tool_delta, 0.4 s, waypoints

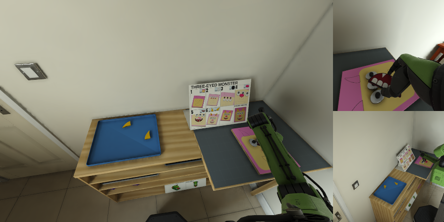R 539 601 370, 22 91 34, 83 1 -56, 28, tips 15 15 124, 15 74 125, 6 44 67, -10 41 60. Base. Head -7 46. Camera 709, 0 72 70, 100 0 0

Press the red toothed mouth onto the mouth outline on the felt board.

R494535506484483546486t500506500i501494499m500500500r500500500 B500500500
